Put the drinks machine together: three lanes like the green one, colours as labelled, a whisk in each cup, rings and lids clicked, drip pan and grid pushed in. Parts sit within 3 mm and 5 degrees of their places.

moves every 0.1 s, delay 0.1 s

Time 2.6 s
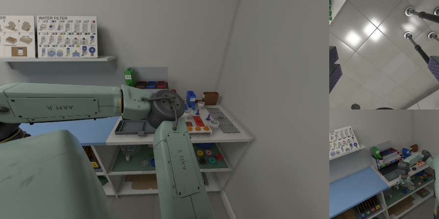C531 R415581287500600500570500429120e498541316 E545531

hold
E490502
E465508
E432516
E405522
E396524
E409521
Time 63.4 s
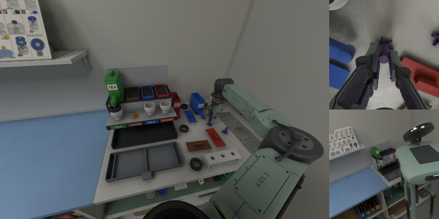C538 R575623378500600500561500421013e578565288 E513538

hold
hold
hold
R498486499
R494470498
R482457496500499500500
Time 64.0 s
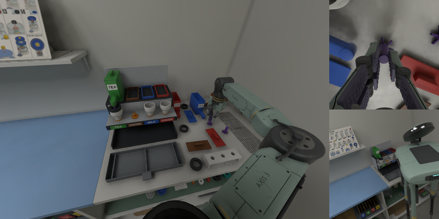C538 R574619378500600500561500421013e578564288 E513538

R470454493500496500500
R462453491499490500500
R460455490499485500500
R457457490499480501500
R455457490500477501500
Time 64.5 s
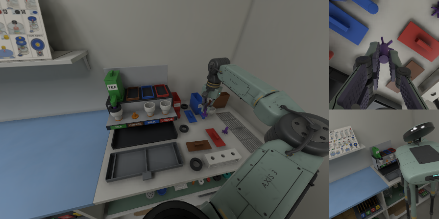C538 R557595374501600500573500432013e575552287 E513538

R455459490500475500500
R452459489499473500500
R451461489499473500500
R450464491500473501500
R448467492500474501500
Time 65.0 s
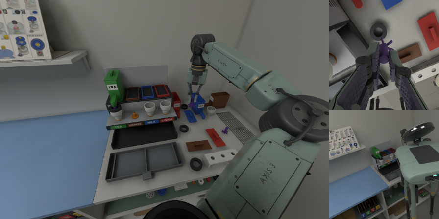C538 R530572368500600501597500478013e567541291 E513538

R447469494499475500500e476484516
R444474495499477500500e473485518
R441481495500480500500
R441491495500486500500
R441499495500491501500
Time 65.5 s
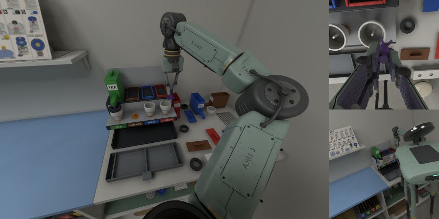C538 R500561365501600500599499516013e553534301 E513538

R444507496500495501500
R452513496
R468518497
R486519499
R496513500
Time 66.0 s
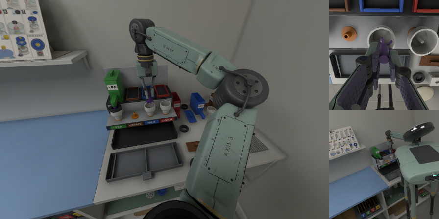C538 R479567364500600500598500520013e544536308 E513538

hold
hold
hold
R501504500
R500509500
R500512500
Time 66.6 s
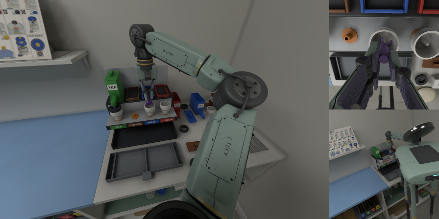C538 R479570364500600500598500520013e545537309 E513538

R500513500e503502499
R500513500
R500512500
R500512500
R501511500
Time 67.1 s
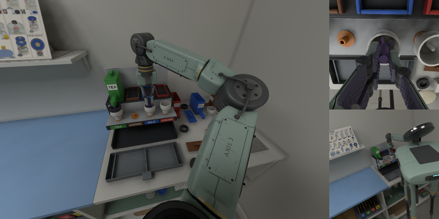C538 R479576364500600500598500520013e547539309 E513538

R501507500
hold
hold
R500501500500500500516
hold
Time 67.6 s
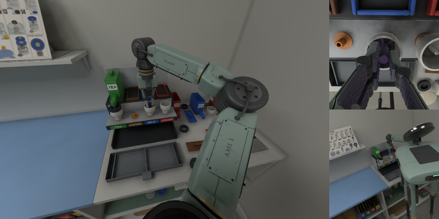C538 R479579364500600500598500520014e548540309 E513538

hold
hold
hold
hold
R500494500
R500482500
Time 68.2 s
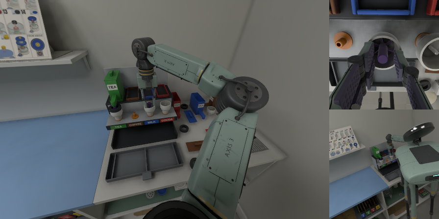C538 R479578364500600500598500520029e548540309 E513538

R507476500500502500505
R521478499500505500500
R537485498500509500500
R551492498500512500500
R558499498500515500500
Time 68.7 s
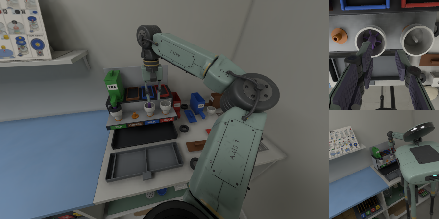C538 R490569363500600500599500511034e554536302 E513538

R561505498500517500500e531502471
R561510498500519500500
R559515499500520499500
R559520500499520499500
R557523500499521500500
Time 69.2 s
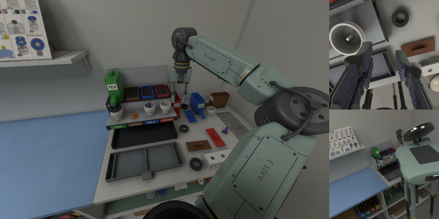C538 R522573362500600501597500478034e569540288 E513538

R556524500500521500500
R557524500500521499500
R557524501500522499500e515508480
R555524501500521500500e512508483
R556525501500520500500
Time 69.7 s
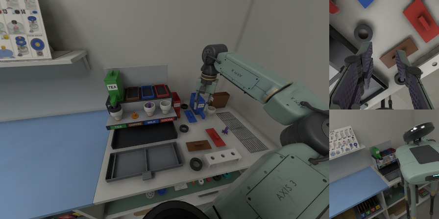C538 R552586362500600500581500442034e578546277 E513538

R555526500500519500500
R554526500500519499500
R553527499500517499500
R552530499500516499500
R548533500501514499500
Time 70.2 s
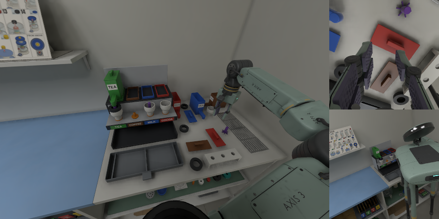C538 R581600362499600499557500418034e583553273 E513538

R536532500501510499500
R520528500
R507520500500501500500
R502510500
hold
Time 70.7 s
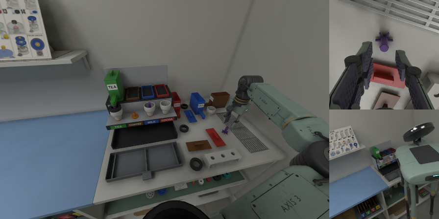C538 R594614362499600500547500412034e585560272 E513538

hold
hold
R500509500
R499518500
R499523499
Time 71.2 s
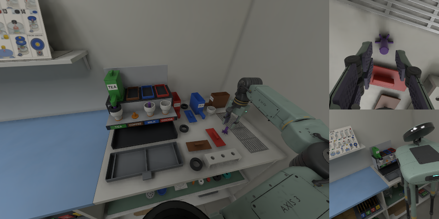C538 R594618362500600500547500412034e585562272 E513538

R500519500
R500510500
hold
hold
R500500500500501500475
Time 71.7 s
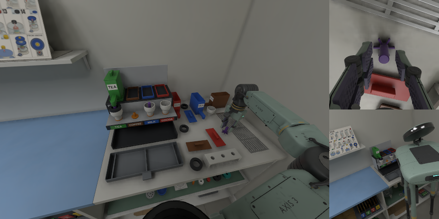C538 R594623362500600500547500412034e586564271 E513538

hold
hold
hold
hold
hold
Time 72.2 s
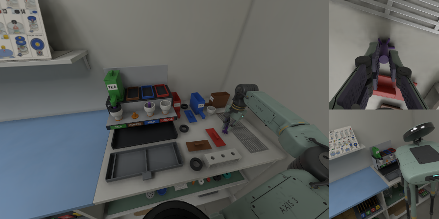C538 R594623362500600500546500411014e586564271 E513538

hold
R500500500500500500494
hold
hold
hold
